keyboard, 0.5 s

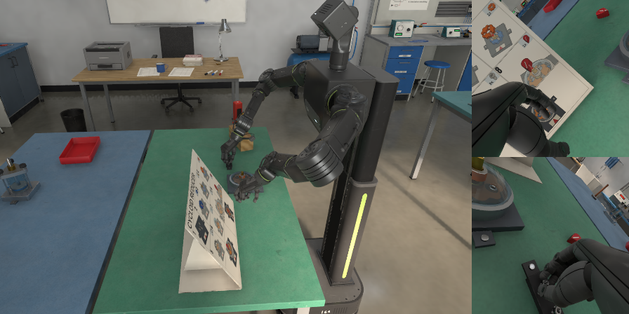R -32 831 1345, 0 100 0, -82 0 -57, 4, tips 13 31 104, 20 48 105, 5 48 105, -8 34 50, -18 34 46. L 45 765 964, 0 100 0, 99 0 -11, 42, tips 12 -12 104, 20 -67 105, 5 -67 105, -8 -34 55, -18 -33 50. Base. Camera 854, 0 51 86, 100 0 0

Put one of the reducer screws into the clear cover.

R> d9 r44 s38 q1 x4
